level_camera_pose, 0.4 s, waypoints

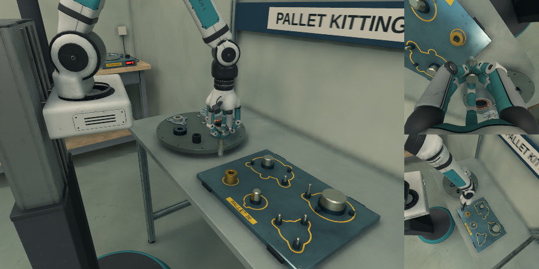R 65 371 763, -1 100 1, -35 -1 94, 17, tips 0 -15 146, 15 -4 145, 10 14 146, -11 14 146, -15 -5 145. Base. Camera 497, 0 44 90, 100 0 0
R516593441499600501465499594017t500500500i500500500m500500500r500500500l500500500 B500500500

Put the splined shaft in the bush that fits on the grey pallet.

R524597426499600501465499594017t500526481i469509476m477471472r523472472l530510476
